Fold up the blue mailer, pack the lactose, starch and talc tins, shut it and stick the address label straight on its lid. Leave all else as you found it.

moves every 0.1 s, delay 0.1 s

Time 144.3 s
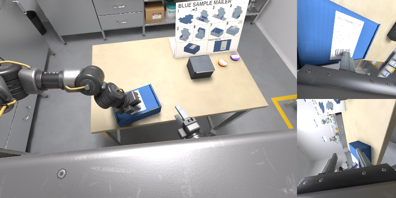C564 R528648309464524590509597477060e613627240 L486662319544588517582452532000e394589308 E494563

L484461498500500500540
L469466494500500500540
L457474491500500500540
L451479489499500500534
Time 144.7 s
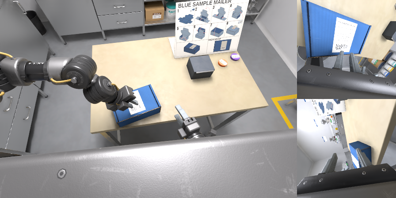C564 R528648309464524590509597477060e612627240 L480649317544588517582453532026e387579309 E494563

L450482489e453478472
L450482490500500500500e453476467
L450482490
L454484489
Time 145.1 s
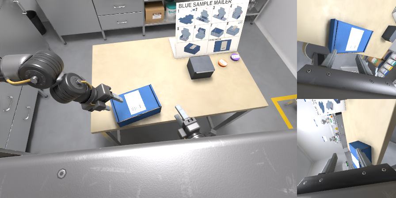C564 R528648309464524590510597477060e613627240 L463642314544588517582453533060e368570298 E494563

L471490493
L489497497
hold
hold
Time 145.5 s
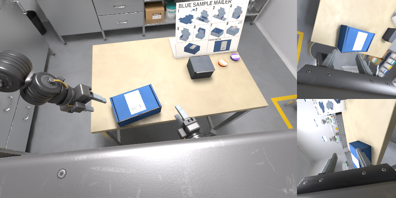C564 R528648309464524590510597478060e613627240 L447636311544588517582453532060e357565287 E494563

hold
hold
hold
L499499500
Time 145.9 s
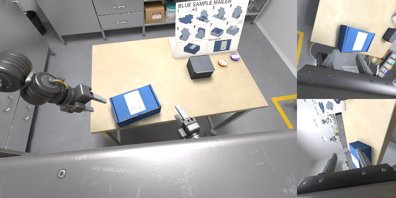C564 R528648309464524590509597477060e612627240 L447636310544588517582453532060e357565287 E494563

hold
hold
L500500500
hold
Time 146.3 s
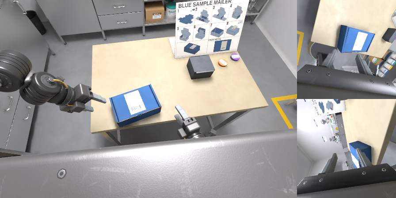C564 R528648309464524590509597477060e612627240 L447636310544588517582453532060e357565287 E494563

hold
hold
hold
hold
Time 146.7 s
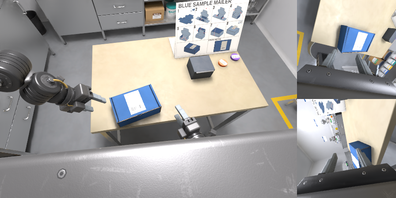C564 R528648309464524590510597477060e613627240 L447636310544588517582453532060e357565287 E494563

hold
hold
hold
hold
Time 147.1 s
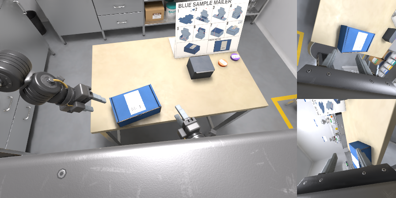C564 R528648309464524590509597477060e613627240 L447636310544588517582453532060e357565287 E494563

hold
hold
hold
hold
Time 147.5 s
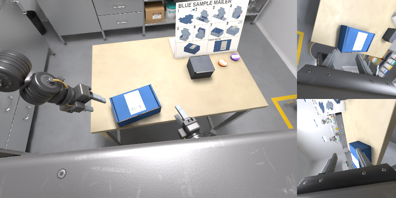C564 R528648309464524590510597477060e613627240 L447636310544588517582453532060e357565287 E494563

done
